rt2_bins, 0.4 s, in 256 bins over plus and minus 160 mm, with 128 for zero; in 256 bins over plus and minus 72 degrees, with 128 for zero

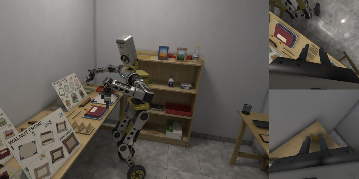R 351 -826 47, 35 -51 -79, -82 -57 0, 29. L 338 368 237, -5 -26 -97, 19 95 -26, 36. Base. Camera 611 1634 846, -34 -88 -34, -94 34 6

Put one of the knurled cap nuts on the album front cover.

0 124 123 115 128 128 128 150 128 128 128 128 128 128 172 128 128 128
